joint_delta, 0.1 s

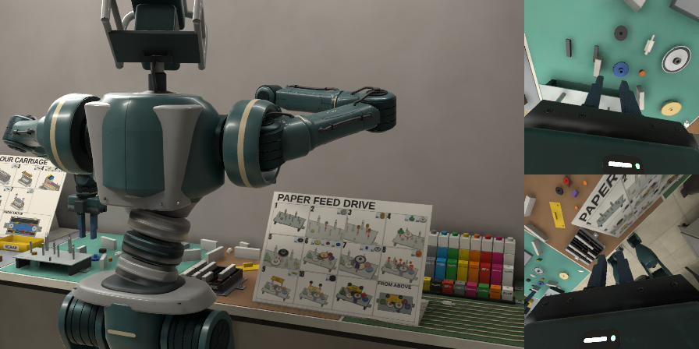R joints 104 41 -91 117 104 -93 -69, 377 -129 1116, -1 0 -100, -56 -83 1, 19. L joints 82 63 -109 69 96 -64 4, 476 492 879, -1 0 -100, -2 -100 0, 30. Torso joints 470. Base. Camera -1216 -680 1408, 93 33 -17, 34 -94 1

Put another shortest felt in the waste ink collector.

R501501501500501499500500 L470471508399539508416500 T499 B500500500
